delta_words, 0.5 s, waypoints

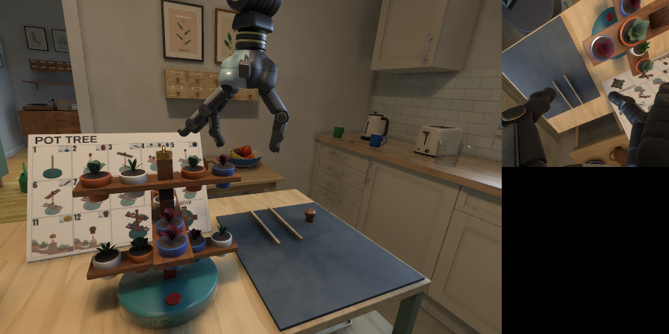R -8 104 538, -2 100 1, -99 -2 13, 96, tips 0 -66 176, 30 125 157, 0 53 178, -30 121 160. Camera 399, 2 29 96, 100 -5 0

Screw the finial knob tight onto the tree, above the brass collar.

R right 73 down 54 away 61 ccw 17 tipright 1 close 30t500517500i500500500m500485500r500504497
